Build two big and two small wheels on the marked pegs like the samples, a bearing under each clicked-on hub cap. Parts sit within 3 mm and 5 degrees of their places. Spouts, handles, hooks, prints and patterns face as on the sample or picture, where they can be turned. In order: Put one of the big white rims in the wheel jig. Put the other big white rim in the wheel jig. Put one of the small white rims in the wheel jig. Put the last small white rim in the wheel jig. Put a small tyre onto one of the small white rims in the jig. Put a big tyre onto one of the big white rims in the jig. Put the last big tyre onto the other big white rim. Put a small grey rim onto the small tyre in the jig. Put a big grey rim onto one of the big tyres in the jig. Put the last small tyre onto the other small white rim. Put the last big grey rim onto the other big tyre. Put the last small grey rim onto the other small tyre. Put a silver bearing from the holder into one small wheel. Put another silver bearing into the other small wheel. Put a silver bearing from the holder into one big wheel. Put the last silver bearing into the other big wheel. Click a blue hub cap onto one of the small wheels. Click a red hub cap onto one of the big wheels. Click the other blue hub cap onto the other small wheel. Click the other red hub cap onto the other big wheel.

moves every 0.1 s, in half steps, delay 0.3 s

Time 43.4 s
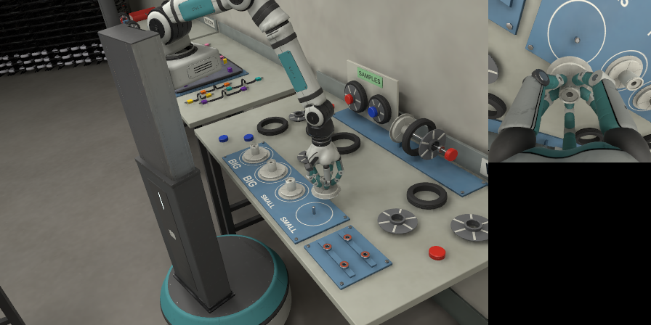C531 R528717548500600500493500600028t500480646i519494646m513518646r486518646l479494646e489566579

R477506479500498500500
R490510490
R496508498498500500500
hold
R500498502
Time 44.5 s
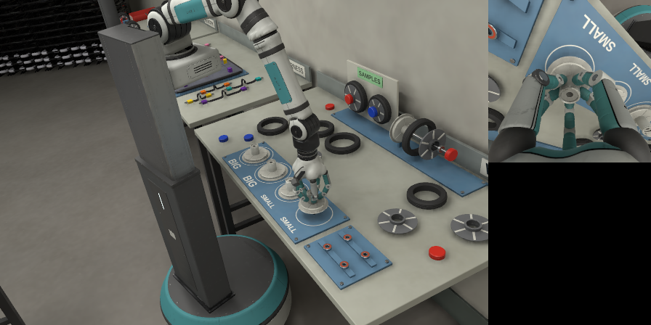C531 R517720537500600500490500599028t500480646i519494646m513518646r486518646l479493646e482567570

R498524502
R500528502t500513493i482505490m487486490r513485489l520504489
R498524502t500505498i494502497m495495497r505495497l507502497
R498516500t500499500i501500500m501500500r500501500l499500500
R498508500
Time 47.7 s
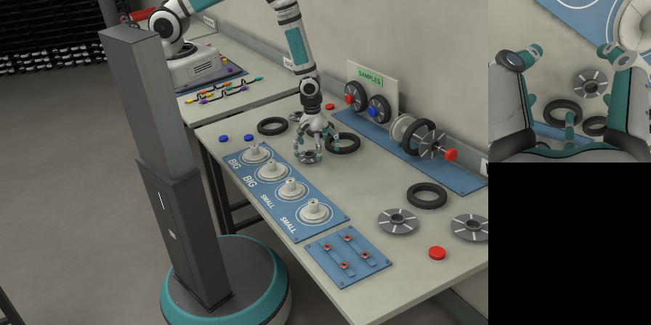C531 R530719609500600500496500600134t500425647i571477646m544561647r456561646l429477647e501558614

R515500600502502498500
R515500600502502498500
R515502598500502500500
R517504598500504500500
R515508598
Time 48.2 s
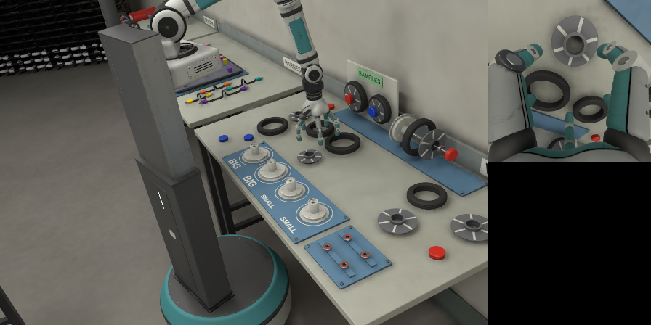C531 R535719637500600499498501600134t500425647i572477646m544561646r455561646l429477647e503560635

R515514592502502500500
R512516580502502500500
R510522560
R507524542
R503522522
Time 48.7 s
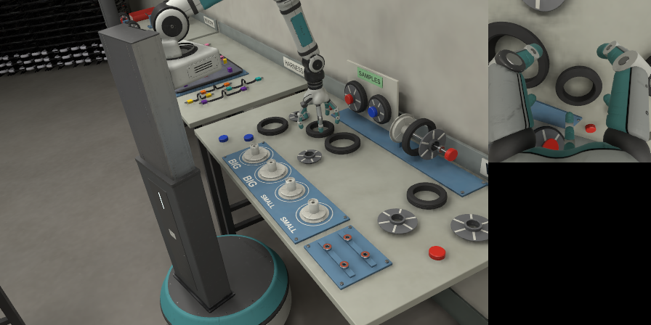C531 R539721664500600499501501600135t500425647i572477646m544561646r455561646l429477647e501565653

R500516506
R500508500
R500504498
hold
hold
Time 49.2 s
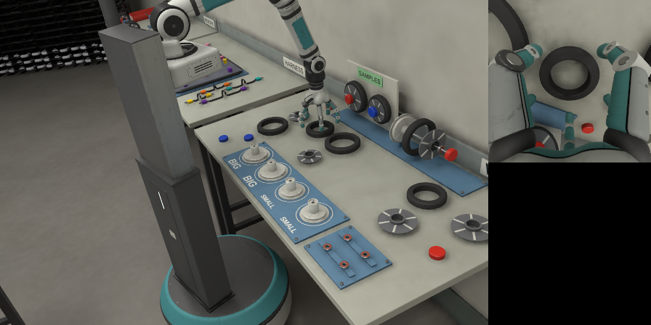C531 R541728675500600499501501600135t500425647i572477646m544561646r455561646l429477647e501572659

hold
hold
hold
R498498496
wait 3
R500508500
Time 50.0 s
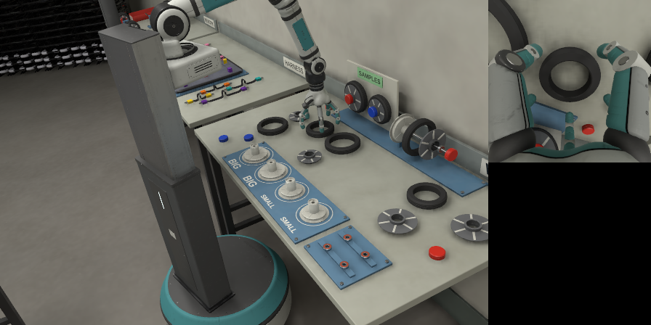C531 R541728674500600500501500600135t500425647i572477646m544561646r455561646l429477647e501573659

R500520500
R498528498
R498528498t500504500i498501500m499498500r501498500l501500500
R500520498t500507500i495502500m497495500r504496500l505501500
R498514498t500510500i491503500m495493500r505493500l508502500
Rt500510500i490503500m494491500r507491500l510503500
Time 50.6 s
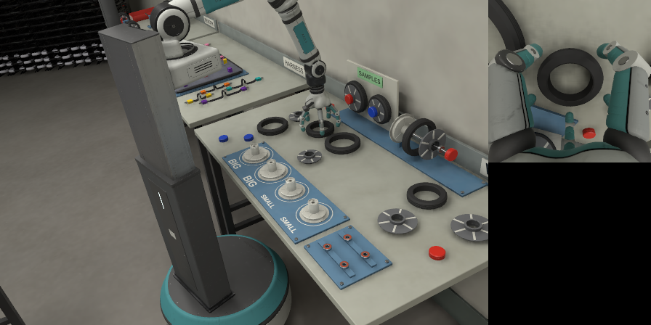C531 R541732674500600500501500600135t500425647i572477646m544561646r455561646l429477647e502577659

R498500500i495501500m497496500r503495500l510503500
Rt500493500i499500500m499500500r503496500l505502500
Rt500496500i495501500m497496500r503496500
Rt500504500i485505500m491487500r509488500l512504500
Rt500515500i475508498m485479498r514480498l522508498
